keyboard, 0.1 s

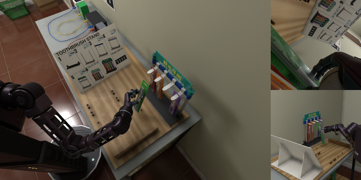R -2 685 385, 82 15 56, -57 4 82, 19, tips 13 24 104, 20 55 105, 6 55 105, -8 36 47, -18 36 42. Base. Camera 893, -3 86 51, 100 4 0

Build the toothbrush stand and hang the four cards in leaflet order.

> d10 f1 s9 i3 l3 x15
